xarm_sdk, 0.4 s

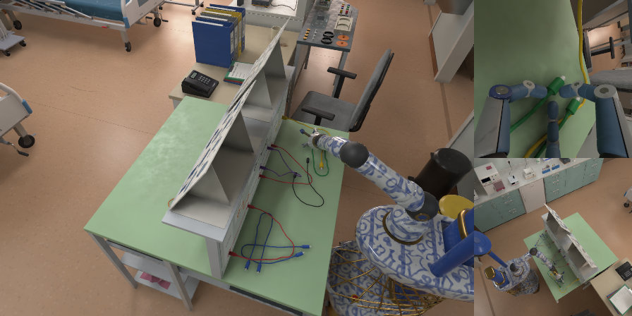R 498 -432 19, 16 -70 -69, -77 -53 36, 22, tips 0 -19 132, 16 9 132, -16 9 132. Base. Camera 526 790 1185, 21 -62 -75, -95 -32 0
arm.set_servo_cartesian([498.5, -432.1, 19.3, 152.5, -38.5, -37.6])
arm.set_gripper_position(129)
arm.move_thumb(0.0, -18.7, 132.3)
arm.move_index(16.3, 9.5, 132.5)
arm.move_middle(-16.3, 9.3, 132.4)
base.move(0.0, 0.0, 0.0)

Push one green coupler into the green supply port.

arm.set_servo_cartesian([498.5, -432.0, 14.2, 152.5, -38.5, -37.6])
arm.set_gripper_position(130)
arm.move_index(16.9, 9.2, 132.5)
arm.move_middle(-16.4, 9.3, 132.3)
